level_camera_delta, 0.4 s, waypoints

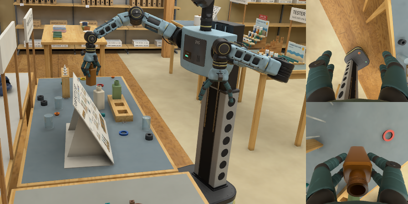R -351 606 2043, 0 100 0, 64 0 77, 44, tips 19 -29 130, 19 31 131, -19 30 131, -19 -30 131. L 298 500 1413, 0 100 0, -99 0 10, 112, tips 19 66 131, 19 -66 131, -19 -66 131, -19 66 131. Base. Camera 728, 2 35 94, 100 -5 0

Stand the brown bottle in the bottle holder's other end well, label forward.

R656471558499524499485t500519495i500470490m500471489r500529490 L500500501500500500500 B500500500
